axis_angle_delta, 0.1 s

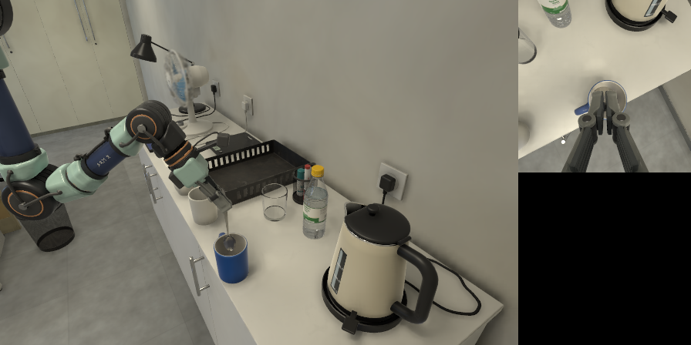R 334 -191 200, 44 -32 -84, -41 -90 13, 2. Base. Camera 148 -705 596, 41 76 -51, 87 -50 -4

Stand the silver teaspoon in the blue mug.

position: 0.3 0.5 -4.0; rotation: -0.91 0.36 0.18 2.7; gripper: 0.0
base: 0.0 0.0 0.0
